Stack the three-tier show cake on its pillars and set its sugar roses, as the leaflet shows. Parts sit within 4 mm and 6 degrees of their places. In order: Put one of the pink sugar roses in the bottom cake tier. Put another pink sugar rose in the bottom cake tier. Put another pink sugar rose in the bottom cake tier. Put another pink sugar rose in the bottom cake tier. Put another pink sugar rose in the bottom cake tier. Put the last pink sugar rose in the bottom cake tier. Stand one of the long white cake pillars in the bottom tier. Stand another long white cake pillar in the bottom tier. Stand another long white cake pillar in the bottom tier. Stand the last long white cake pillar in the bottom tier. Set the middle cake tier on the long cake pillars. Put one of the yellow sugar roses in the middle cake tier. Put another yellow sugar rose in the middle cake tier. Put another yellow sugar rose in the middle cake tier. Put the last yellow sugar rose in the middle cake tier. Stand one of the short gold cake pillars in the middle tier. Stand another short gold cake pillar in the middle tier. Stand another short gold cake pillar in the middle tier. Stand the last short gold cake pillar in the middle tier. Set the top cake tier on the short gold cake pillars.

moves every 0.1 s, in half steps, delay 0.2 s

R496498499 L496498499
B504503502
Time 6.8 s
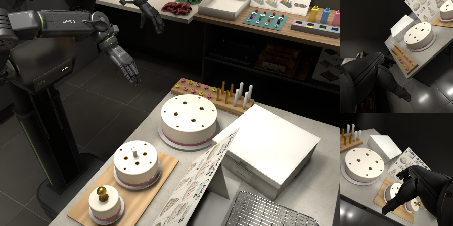C542 R459652471500600500583500444081t513490603i518589604m503590605r489590602l476588586e381590437 L474656569500600500417500556080t513510603i518411604m503410605r489410602l476412586e398625629

B513511508
B525522515
B535531520
B539534522
B537533521
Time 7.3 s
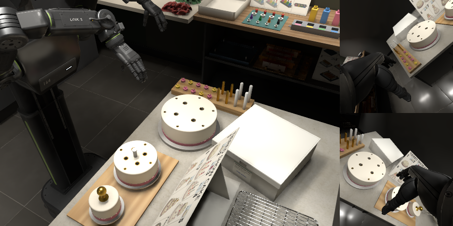C542 R468651475501600500585500447081t513490603i518589604m503590605r489590602l476588586e390590439 L480655573500600500415500553080t513510603i518411604m503410605r489410602l476412586e403625631

B530527517
B519517511
hold
hold
hold
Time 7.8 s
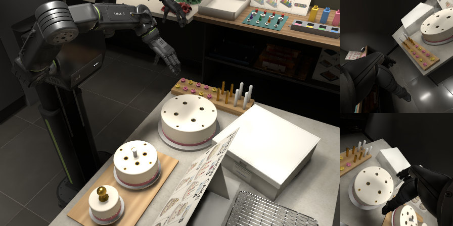C542 R494653486499600500588501452081t513490603i518589604m503590605r489590602l476588586e417590444 L500657585499600500412499548080t513510603i518411604m503410605r489410602l476412586e417625637

hold
hold
hold
hold
hold
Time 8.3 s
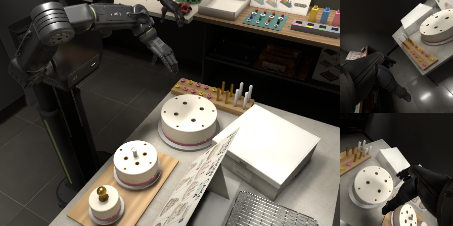C542 R492652485500600500588500452081t513490603i518589604m503590605r489590602l476588586e417590445 L499656585499600500412499548080t513510603i518411604m503410605r489410602l476412586e418625637

hold
hold
Ri501500500r500487501l500496502
Ri502500500m501500500r500463494l502476506
R498500500m502500500r502447471l505451493 L498500500
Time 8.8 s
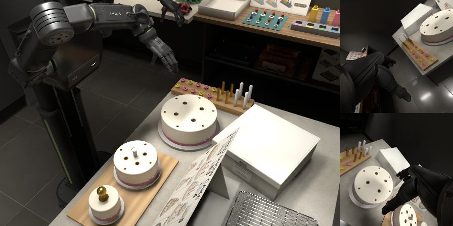C542 R492652485500600500588500452081t513490603i518589604m503590605r489590602l476588586e417590445 L498656584500600500412500548080t513510603i518411604m503410605r489410602l476412586e417625637

Rr502459456l506450469
Rr502483464l504472462
Rr501497483l501493474
Rl500501489
Rr500500496l500501495
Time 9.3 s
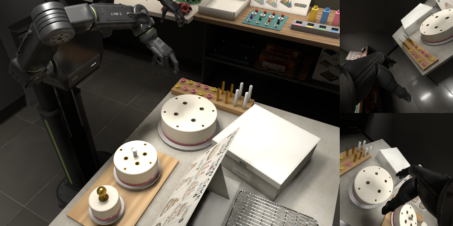C542 R492652485500600500588500452081t513490603i520589604m505590605r491534561l482532558e417590445 L498656584500600500412500548080t513510603i518411604m503410605r489410602l476412586e417625637

hold
Li501500500r500513501l500504502
Li502500500m501500500r500537494l502524506
Lm502500500r502553471l505549493
Lr502540456l506550469
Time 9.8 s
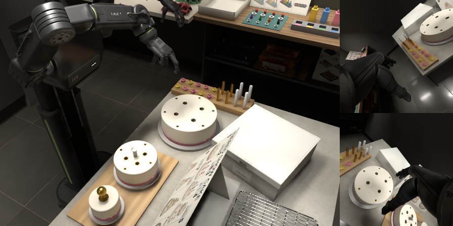C542 R492652485500600500588500452081t513489603i520589604m505590605r492534556l482533550e417590445 L498656584500600500412500548080t513510603i518411604m503410605r489418603l476415587e418625637

Lr502519464l504528462
Lr501503483l501507474
Lr500500497l500499489
Rt500502501i500496501m500498500 Lr500500496l500499495
R488502482500496500500t500507501i500490501m500493500
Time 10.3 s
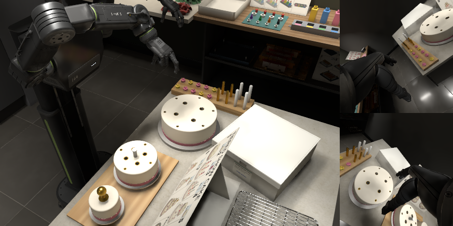C542 R492652485500600500588500452081t513489603i520589604m505590605r492534556l482533550e417590445 L498656584500600500412500548080t513511603i520411604m505411605r492467559l482468554e418625637

R479506462500490500500t500511501i500486501m500488500 Lr500499497
R464512429500482500500t500512501i500488500m500488500 Lr500500499
R452518403500476500500t500512500i500489500m500488500e440514404
R447522385500472500500t500511500i500496500m500489500e424524392
R444526380500470500500t500504500i500496500m500495500e415534390
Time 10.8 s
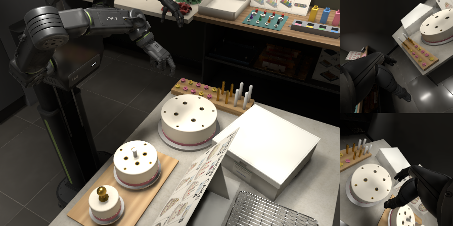C542 R489654478500600500591500458061t513502605i520574605m505577605r492534556l482533550e414591439 L499656585500600500412500548080t513511603i520411604m505411605r492466556l482467550e418625637

R442526378500470500500t500502500i500499500m500499500e410546391
R442528380500470500500t500513499i500493499m500495499r500500498l501500499e404556397
R442528380500470502500t500503500i500499500m500498500r500500499l501500500e400564405
R442530378500470502500t500510499i500494500m500494499l500500499e399572417
R442530378500470502500t500496500i500502500m500501500r500500501l500499500e398576429
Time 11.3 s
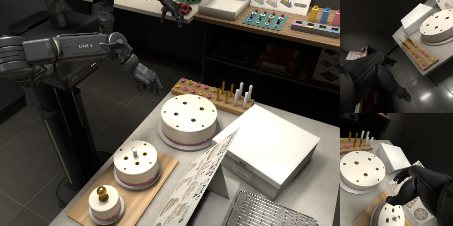C542 R477659453501600500598499479040t513514605i520566605m505568605r492534555l482533550e396598416 L498656584500600500412500548080t513511603i520411604m505411605r492467556l482467550e418625637

R442530378500470500500t500496500e396582439
R444532380500470500500e404590449
R444532380500470500500e411594459
R444534380500470502500
R444534379498468501500
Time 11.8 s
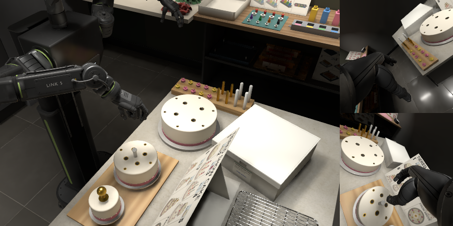C542 R466666428500600501600500501043t513512604i520567605m505568605r492534556l482532550e374615400 L498656584500600500412500548080t513511603i520411604m505411605r492467556l482467550e418625637

R444536380498468500500
R445538383498468500500
R445542383498470500500
R445544385498470500500
R449550392498472500500
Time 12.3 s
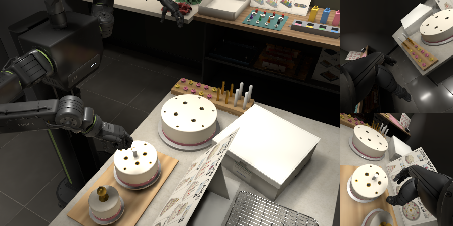C542 R454673402500600501597500523044t513511604i520567605m505568605r492534556l482532550e359631396 L498656584500600500412500548080t513511603i520411604m505411605r492467556l482467550e418625637

R456556406498476500500
R469556434498484501500e502510499
R482552465
R493536488498496501500
hold
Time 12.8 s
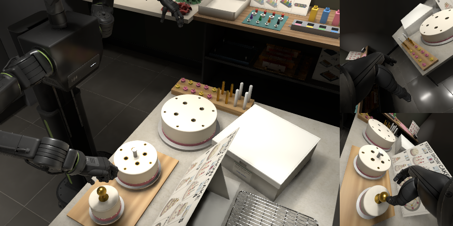C542 R445685382500600501592500539044t513511604i520567605m505568605r492534556l482532550e355638396 L498656584500600500412500548080t513511603i520411604m505411605r492467556l482467550e418625637

R498506501
hold
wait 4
R497496503
hold
hold
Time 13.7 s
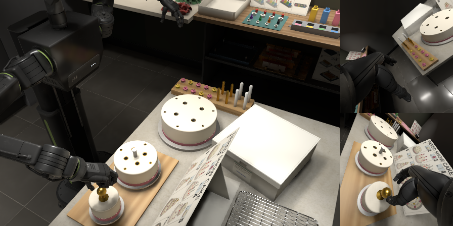C542 R445688381500600500591501541044t513511604i520567605m505568605r492534556l482532550e356638396 L498656584500600500412500548080t513511603i520411604m505411605r492467556l482467550e418625637

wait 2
L500498500502502500500
L506500493504508501500
L515502483510518501500e536486497
L524508469516530500500e555478493
L533514453520542501500e580474487
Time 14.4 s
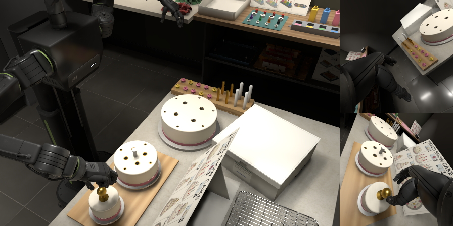C542 R445688382500600500591500540044t513511604i520567605m505568605r492534556l482532550e356638396 L499656584499600501413499549080t513511603i520411604m505411605r492467556l482467550e419625637

L540524438522554502500e601482484
L544536424520564503500e619496479
L546550417516570504500e626512474
L541566411509572504500e627536470
L536578414500570506500e619560470
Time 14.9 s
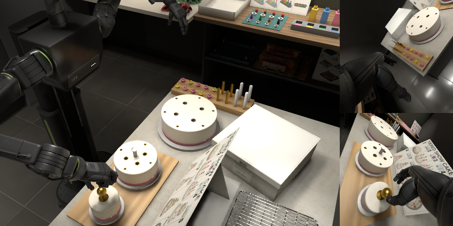C542 R445688382500600500591500540044t513511604i520567605m505568605r492534556l482532550e356638396 L506660574501599515432489573080t513511603i520411604m505411605r492467556l482467550e436621635

L528588422494564507500e601580474
L520594437486556507500e580594477
L514594454482548508500e556604481
L509592471480538507500e537600485
Re502502499 L506584485480528507500e518596492
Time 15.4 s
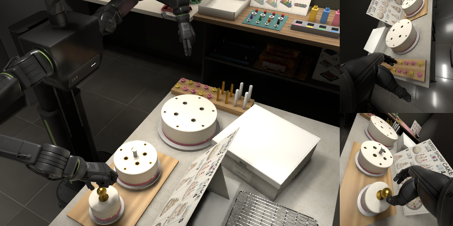C542 R445688381500600500591501540044t513511604i520567605m505568605r492534556l482532550e355638396 L514676557504599516475486596080t513511603i520411604m505411605r492467556l482467550e460633629

Re502500500 L501574496483518504500e503582495
L499558504487512503500e494566500
L496542509491506502500
hold
hold
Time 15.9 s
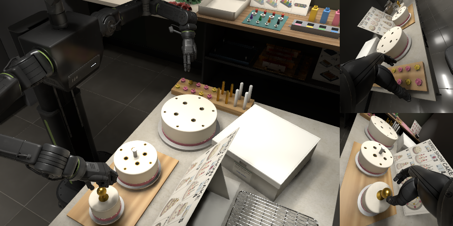C542 R445688382500600500591500540044t513511604i520567605m505568605r492534556l482532550e355638396 L515693552501600502496498600080t513511603i520411604m505411605r492467556l482467550e464652627

hold
L498500501
hold
hold
L490510508t500497501i500506501m500503500
L482524512t500491501i500512501m500509500
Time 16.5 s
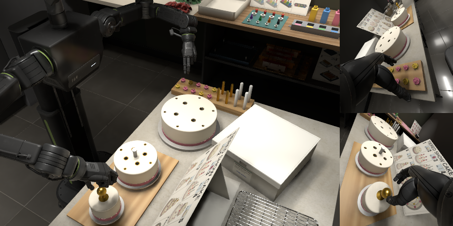C542 R445688382500600500591501541044t513511604i520567605m505568605r492534556l482532550e356638396 L515696553500600500498500600080t513511603i520411604m505411605r492467556l482467550e463655627

L478544515t500488501i500514501m500512500
L480556514t500488500i500512500m500512500
L485556509t500489500i500511500m500512500
L492546506t500488500i500511500m500512500
L495528503t500487500i500506500m500512500
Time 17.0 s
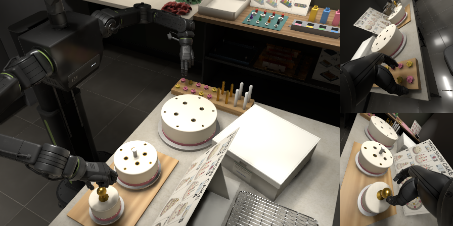C542 R445688382500600500591500540044t513511604i520567605m505568605r492534556l482532550e355638396 L512704555500600500497500600059t513497604i520428606m505424605r492467556l482467550e460663628

Lt500495500i500505500m500505500
Lt500497500i500503500m500505500
Lt500498500m500502500
Lt501485497i500507498m500508498r500499498l501500498
Lt500499500i500501500m500501500r500499500l501500500
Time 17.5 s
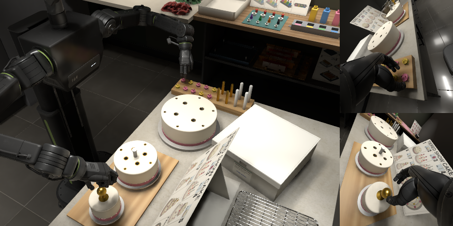C542 R445688382500600500591501541044t513511604i520567605m505568605r492534556l482532550e356638396 L512709555500600500498500600036t513486605i520438606m505437605r492467556l482467550e459666628

Lt500501500i500499500
Lr500500501
L498498501
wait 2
L498498501
hold
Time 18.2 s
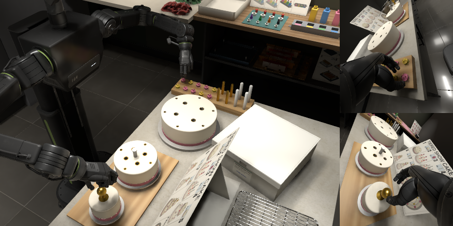C542 R445688382500600500591500540044t513511604i520567605m505568605r492534556l482532550e356638396 L512708555500600500498500600031t513483604i520439605m505439605r492466556l483467550e459666628

hold
L499510498
L497522495
L497532495e505500497
L499534498t500497500i500502500m500503500
L498534500t500495500i500505500m500505500
L498532500m500505500
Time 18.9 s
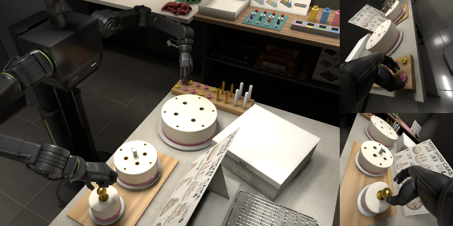C542 R445688382500600500591500540044t513511604i520567605m505568605r492534556l482532550e356638396 L512712554500600500498500600031t513483604i520439605m505439605r492466556l483467550e459666627

L498522501t500496500i500505500m500505500
Lt500501500i500505500m500503500
Li500505500m500500499
Lt500495499i500501500m500502499
L498500501t501487497i499503499m500505498r500500498l500500498
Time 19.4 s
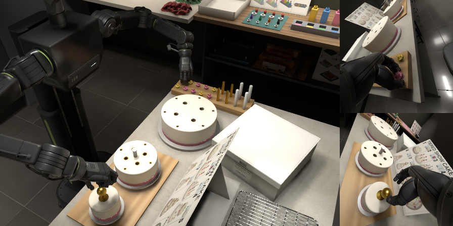C542 R445688382500600500591500540044t513511604i520567605m505568605r492534556l482532550e356638396 L512717554500600500498500600022t513480604i520445606m505444606r492466556l483467550e459667627

Lt501484496i499506498m500508498
Lt501489497i499506498m500506498r500500497l500500498
Lt500489498i499507498m500507498l500500498
L498488501t500488497r500500498
L498470501m499507498r500500498l500500498
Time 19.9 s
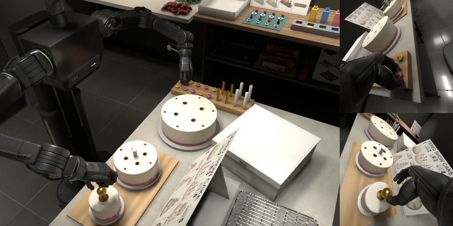C542 R445688382500600500591500540044t513511604i520567605m505568605r492534556l482532550e356638396 L512717554500600500498500600020t513477604i520446605m505445605r492466553l482467548e459668627

L501450496t501486496m499507497r500500498
L503436486r500500498l501499498
L512432468500502500500m500508497r500500498e532476487
L520436447t501485496r500500498l500499498e546510466
L527442433500504500500r500499498e559536445
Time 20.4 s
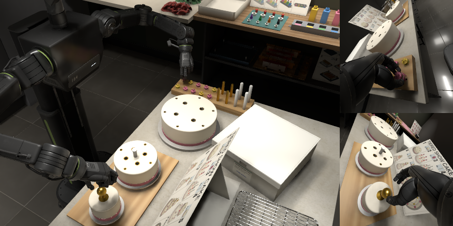C542 R445688382500600500591501541044t513511604i520567605m505568605r492534556l482532550e356638396 L512711553500600500498500600019t513478604i519446605m505445605r492466551l482466546e460665627

L534448414i499507498l500500498e570548427
L541448397498504500500t501484496m500509497l500499499e582534412
L546446382498506500500t502483495i499508498r500499499e590516399
L548448374499506498500e592496389
L549452372499506498500e586478388
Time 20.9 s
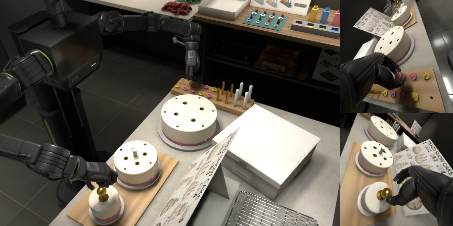C542 R445688382499600500591501540044t513511604i520567605m505568605r492534556l482532550e356638396 L519698536499600500500500600019t513477604i519446605m505445605r492465548l482465543e472670616

L549458372499506498500t501483495i499508497r499499499e578464386
L549462372499506498500e568454385
L549468372e562446379
L549474370499504498500e550442376
L551480371499504498500e539440370
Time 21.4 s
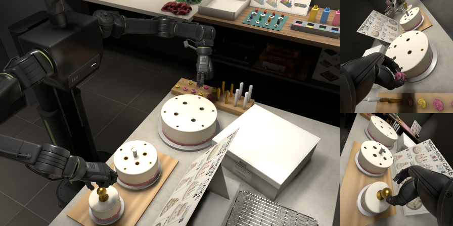C542 R445688381500600500591501540044t513511604i520567605m505568605r492534556l482532550e355638396 L529689509499600501505499600019t513477604i519446605m505445605r491464547l482464543e490665592

L549492380497504495500e529450369
L544506393497504495500e513472375
L532524423e504492402
L518540455
L506536483
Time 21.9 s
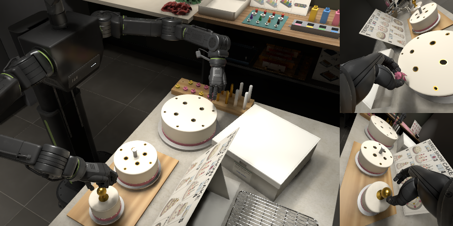C542 R445688381500600500591501540044t513511604i520567605m505568605r492534556l482532550e355638396 L539687485499600501508499600019t513477604i519446605m505445605r491464547l482464543e498654565

L500524498
L499510504498500500500
hold
hold
Li499507498m499510496
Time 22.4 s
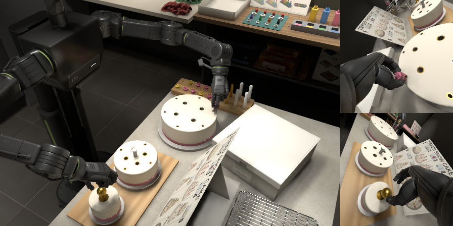C542 R445688381500600500591500540044t513511604i520567605m505568605r492534556l482532550e355638396 L541693480500600500509500600019t513477604i519446605m505445605r491464547l482464543e497656558

hold
hold
hold
hold
hold
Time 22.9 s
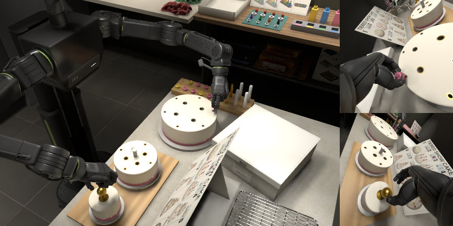C542 R445688381500600500591500540044t513511604i520567605m505568605r492534556l482532550e355638396 L541693479500600500509500600019t513477604i519446605m504446605r491464547l482464543e497656558

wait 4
L496500501
L492502498
L490504498
L492506498
L494508500
L498510501
L498512501t500483494
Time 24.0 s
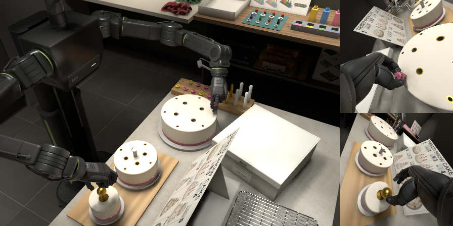C542 R445688381500600500591500540044t513511604i520567605m505568605r492534556l482532550e355638396 L540694479500600500509500600019t513477604i519446605m504446605r491464547l482464543e497657558

L499512504
L497512503
L499512504
L499512504
L499512504
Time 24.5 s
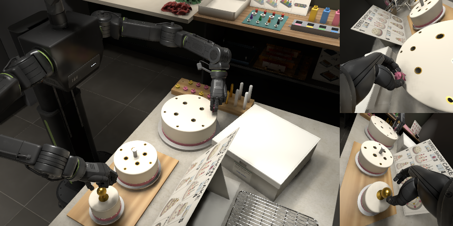C542 R445688381500600500591500540044t513511604i520567605m505568605r492534556l482532550e355638396 L540697479500600500509500600019t512477604i519446605m504445605r491464547l482464543e497658558

L497510503
L498510501t500489497i500504499m500507497
Lt500497500i500501500m500502500
Lt500501500i500499500m500499500
L499500504t500501500i500498500m500498500
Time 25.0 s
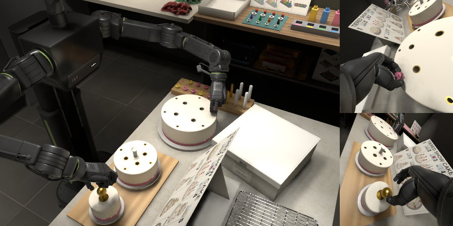C542 R445688381500600500591500540044t513511604i520567605m505568605r492534556l482532550e355638396 L540699479500600500509500600019t512478604i520446605m504445605r491464547l482464543e497659558

Lt500501500i500498500m500498500
Lt500502500i500497500m500497500
Lt500504500i500495500m500495500r500500501l500500501
Lt500503500r501503503l501502504
Li500497500m501497500r500501504l500501503
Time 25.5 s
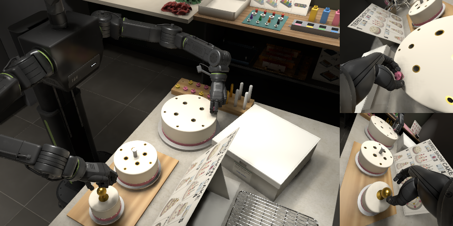C542 R445688381500600500591500540044t513511604i520567605m505568605r492534556l482532550e355638396 L540700479500600500509500600025t512481604i520443605m504442606r491464547l482464543e497660558

Lr500501503l501502504
Li500499500r500500505l500500502
hold
Ll500500501
Lr500500502l500500501
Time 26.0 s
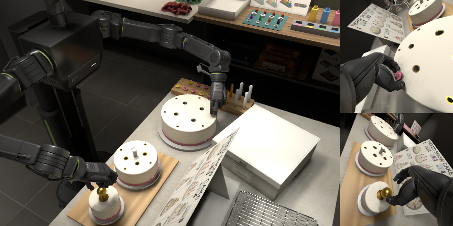C542 R445688381500600500591500540044t513511604i520567605m505568605r492534556l482532550e355638396 L540700479500600500509500600032t512483604i520439605m505438605r492466553l482466548e497660558

hold
Ll500500501
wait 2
L498478501l500501501
L497458505
L488442522
L478442546l501500500
L463456581
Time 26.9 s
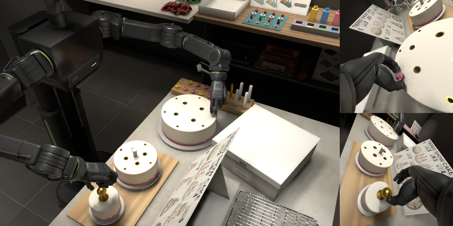C542 R445688381500600500591500540044t513511604i520567605m505568605r492534556l482532550e355638396 L540697479500600500509500600032t512483604i520438605m505438605r492466556l482467550e497659559

L451474611500502500500e490496621
L442492630e477498641
L437506635
L435518634500502502500
L437526633
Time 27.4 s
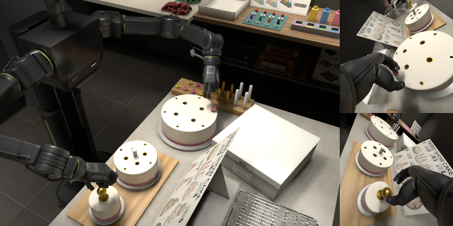C542 R445688381500600500591500541044t513511604i520567605m505568605r492534556l482532550e355638396 L533689495502600500509500600032t512483604i520438605m505438605r492466556l482467550e496656579

L438534631501504502500
L440542629
L443556620
L451566605
L465568574500502502500
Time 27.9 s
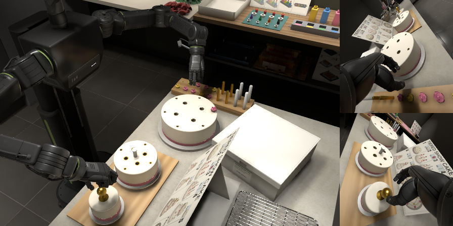C542 R445688382500600500591500541044t513511604i520567605m505568605r492534556l482532550e355638396 L520694522502600500511500599032t512483604i520438605m505438605r492466556l482467550e484656607

L479562542
L492542516
L497522505
hold
hold
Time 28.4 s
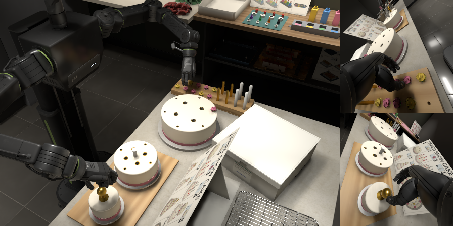C542 R445688382500600500591500541044t513511604i520567605m505568605r492534556l482532550e356638396 L514707536501600499512501599032t512483604i520438605m505438605r492466556l482467550e474655618

hold
hold
hold
hold
hold
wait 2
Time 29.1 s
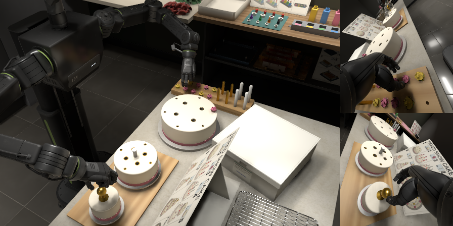C542 R445688382500600500591500540044t513511604i520567605m505568605r492534556l482532550e355638396 L514708537501600500512500599032t512483604i520438605m505438605r492466556l482467550e474655618

L498500500
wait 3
L498510501
L500522502
L500532502
L500536502t501497500i500503500m500503500
L498536501t501495500i500505500m500506500
L498532501500500500500
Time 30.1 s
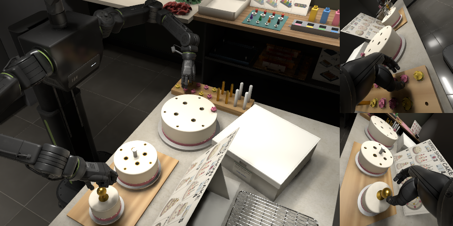C542 R445688382500600500591500540044t513511604i520567605m505568605r492534556l482532550e355638396 L514711536501600500512500599032t512483604i520438605m505438605r492466556l482467550e475656618

L498522501t500496500i500505500m500506500
Lt500501500i500505500m500506500
Li500505500m500501500
Lt500499500i500501500m500501499
Lt500490498i500501499m500503498r500500499
